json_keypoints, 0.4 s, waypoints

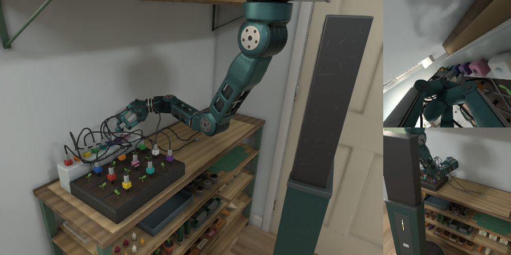R 618 20 1015, 36 78 -51, -87 9 -48, 12, tips 0 12 137, -18 -11 99, -8 5 148. Base. Camera -101 779 1476, 41 -82 -41, -89 -46 3
{"arm": {"points": [574.8, -73.5, 1076.4, 632.0, 18.7, 1022.7, 604.1, 21.7, 1007.5], "thumb": [0.0, 12.5, 137.3], "index": [-18.5, -10.7, 99.0], "middle": [-7.9, 4.5, 148.0]}, "base": [0.0, 0.0, 0.000]}

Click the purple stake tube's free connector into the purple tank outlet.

{"arm": {"points": [572.7, -72.6, 1064.9, 631.9, 19.3, 1012.0, 598.8, 22.7, 994.3], "thumb": [0.0, 20.5, 130.0], "index": [-18.5, -10.3, 99.0], "middle": [9.4, -5.7, 135.1]}, "base": [-0.2, 0.0, 0.000]}
